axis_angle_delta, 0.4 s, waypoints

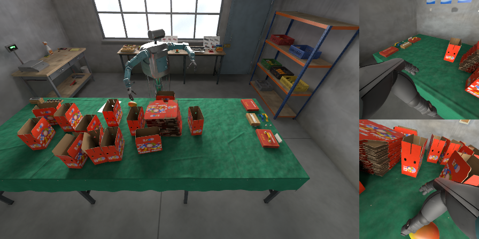R 81 -537 185, 31 33 -89, 49 -86 -15, 96, tips 16 -11 123, 22 105 124, 4 105 126. L 441 272 400, -6 -62 -78, -99 -7 14, 96, tips 15 12 123, 21 -106 124, 4 -106 125. Base. Camera 1616 -1475 1322, -46 58 -67, 78 63 1

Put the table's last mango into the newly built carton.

right position: -9.1 -3.3 -6.6; rotation: -0.49 -0.49 0.72 12.6; thumb: 0.0 0.1 0.1; index: 0.0 0.0 0.0; middle: 0.0 -0.1 0.0
left position: 0.0 0.0 0.0; thumb: 0.0 0.1 0.0; index: 0.0 0.0 0.0; middle: 0.0 0.1 0.0
base: 0.0 0.0 0.0
